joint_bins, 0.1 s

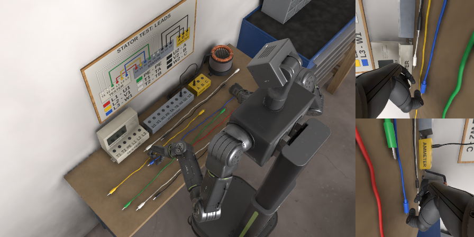R joints -21 32 -23 115 -36 -66 25, 357 -317 873, 9 -68 -72, 99 14 0, 7, tips 15 25 91, 15 54 91, 5 36 62, -8 34 55, -18 33 50. L joints -14 24 -25 110 -38 -68 20, 393 280 873, 10 68 -73, -99 14 -1, 8, tips 15 -25 91, 15 -54 92, 5 -36 62, -8 -34 55, -18 -32 50. Torso joints 877. Base. Camera -180 704 2383, 37 -38 -85, -72 -70 1

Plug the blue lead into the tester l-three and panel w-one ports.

128 128 128 128 128 128 128 24 128 128 128 128 128 128 128 128 128 128 128 128 128 128 128 128 128 128 127 128 128 128 25 128 128 128 128 128 128 128 128 128 128 128 128 128 128 128 128 128 128 128
